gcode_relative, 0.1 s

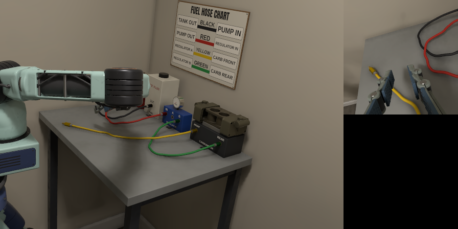R 452 195 101, 1 79 -61, 100 -1 0, 32. Base. Camera -186 -954 580, 62 71 -34, 77 -62 12

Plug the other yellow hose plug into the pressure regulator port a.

G91 G1 X-12.4 Y12.0 Z-2.3 A-0.1 B0.2 C4.0 S32.1
